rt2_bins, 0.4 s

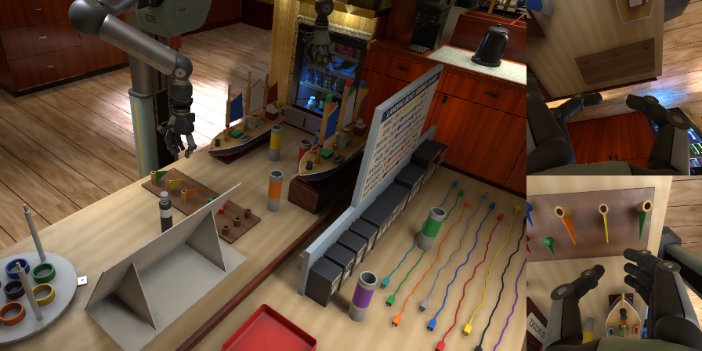R 409 -399 964, -3 0 -100, -99 11 3, 28, tips 0 -24 145, 23 22 147, 0 22 147, -23 22 147. L 581 291 1142, 0 0 -100, -91 43 0, 32, tips 0 26 129, 23 -103 129, 0 -24 131, -23 -103 129. Base. Camera 1226 -1319 1726, -38 72 -57, 86 51 7

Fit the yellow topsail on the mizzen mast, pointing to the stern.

0 125 80 92 129 124 128 198 128 128 128 128 128 128 128 128 128 128 128 128 128 128 128 128 128 128 191 128 128 128 128 128 128 128 128 128 128 128 128 128 128 128
